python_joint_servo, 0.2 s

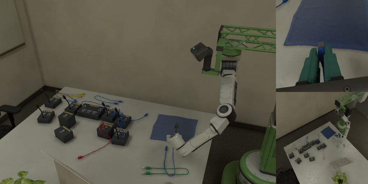R joints -103 69 117 61 -136 -82 -55, 597 340 122, 28 -77 -57, -94 -34 0, 14. Torso joints 486. Base. Camera 279 1703 1314, 33 -79 -51, -93 -36 -3
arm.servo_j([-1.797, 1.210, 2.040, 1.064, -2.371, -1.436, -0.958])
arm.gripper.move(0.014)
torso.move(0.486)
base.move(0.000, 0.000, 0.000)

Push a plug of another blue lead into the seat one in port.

arm.servo_j([-1.861, 1.254, 1.996, 1.169, -2.439, -1.440, -1.056])
arm.gripper.move(0.000)
